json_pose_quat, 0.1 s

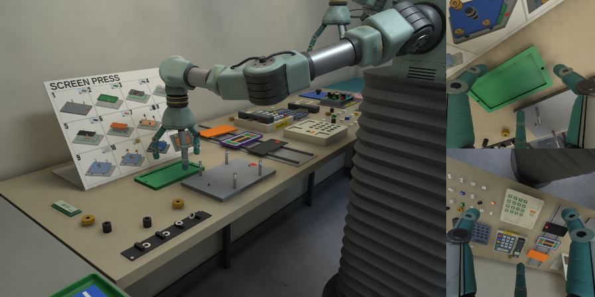R 382 22 1111, 0 0 -100, 0 100 0, 142, tips 0 -82 147, 71 41 147, -71 41 147. L 433 620 846, 0 0 -100, 19 -98 0, 121, tips 0 69 146, 59 -34 147, -59 -34 147. Base. Camera -432 1128 1229, 75 -57 -34, -61 -79 0
{"right": {"position": [0.382, 0.022, 1.111], "rotation": [0.002, -0.001, -1.000, 0.000], "gripper": 0.142, "thumb": [0.000, -0.082, 0.147], "index": [0.071, 0.041, 0.147], "middle": [-0.071, 0.041, 0.147]}, "left": {"position": [0.433, 0.620, 0.846], "rotation": [0.002, -0.995, -0.098, 0.001], "gripper": 0.121, "thumb": [0.000, 0.069, 0.146], "index": [0.059, -0.034, 0.147], "middle": [-0.059, -0.034, 0.147]}, "base": [0.000, 0.000, 0.000]}

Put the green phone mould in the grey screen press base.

{"right": {"rotation": [0.002, -0.001, -1.000, 0.001]}, "left": {"position": [0.433, 0.620, 0.843], "thumb": [0.000, 0.069, 0.147]}}
